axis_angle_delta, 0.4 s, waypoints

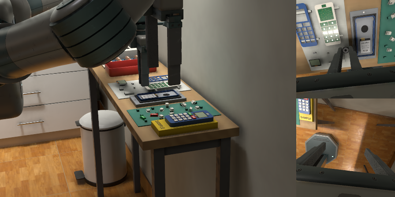R 417 -363 254, 0 0 -100, 0 -100 0, 128. L 539 202 46, -1 0 -100, 0 -100 0, 21. Camera 92 -1325 555, 27 90 -34, 95 -30 -3

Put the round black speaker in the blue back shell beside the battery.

right position: 0.0 0.0 0.0; rotation: 0.56 -0.18 -0.81 0.2
left position: 5.2 -6.7 -1.1; rotation: -0.29 -0.33 -0.90 1.3; gripper: 1.8
